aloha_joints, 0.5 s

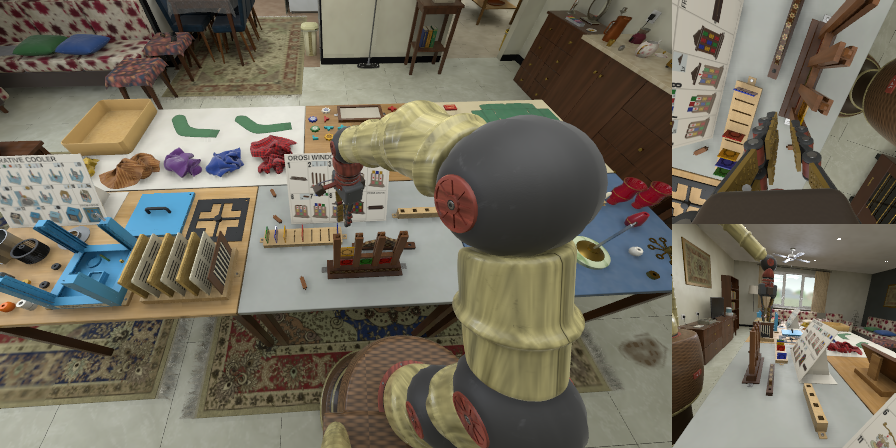R joints -19 3 27 98 0 53 83, 481 169 272, 0 0 -100, -90 -43 0, 16. Torso joints 230. Base. Camera 0 195 915, 58 1 -81, 1 -100 0
[-0.333, 0.056, 0.475, 1.707, 0.008, 0.929, 1.453, 0.12, 0.230, 0.000, 0.000, 0.000]

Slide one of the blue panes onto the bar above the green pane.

[-0.321, 0.313, 0.512, 1.525, 0.013, 0.811, 0.588, 0.12, 0.230, 0.000, 0.000, 0.000]
